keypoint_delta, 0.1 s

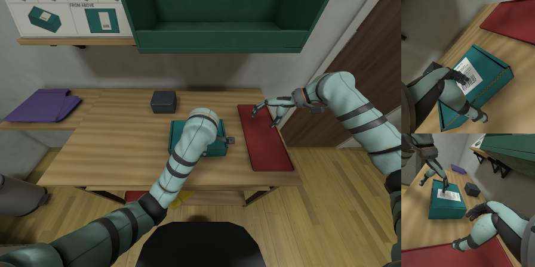R 236 376 344, -28 94 -22, -79 -9 61, 58, tips 13 4 105, 18 75 106, 3 75 106. L 11 434 274, 0 99 -14, 4 -14 -99, 78, tips 13 6 104, 18 -85 105, 3 -84 106. Base. Head 0 43. Camera 1313, 0 80 60, 100 0 0

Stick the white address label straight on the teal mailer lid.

R501500499503501497496500502t500500500i500499500m500500500 L501500496500500495499502504t500500500i500500500m501500499 B500500500
